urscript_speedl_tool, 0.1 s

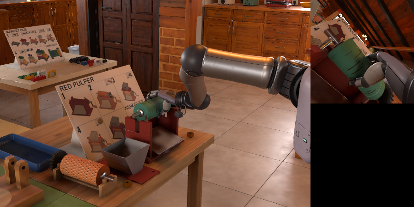R -6 494 1430, -57 74 37, -61 -68 41, 60, tips 14 2 105, 17 74 105, 3 75 105, -11 75 102. Base. Camera 656, 0 32 95, 100 -1 0

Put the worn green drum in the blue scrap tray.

speedl(in_tool([0.088, 0.069, -0.101, 0.49, 0.28, -0.34]), a=5)
rq_move(114)
set_thumb([0.000, 0.000, 0.000])
set_index([0.000, 0.000, 0.000])
set_middle([0.000, 0.000, 0.000])
set_ring([0.000, 0.000, 0.000])
set_base([0.000, 0.000, 0.00])
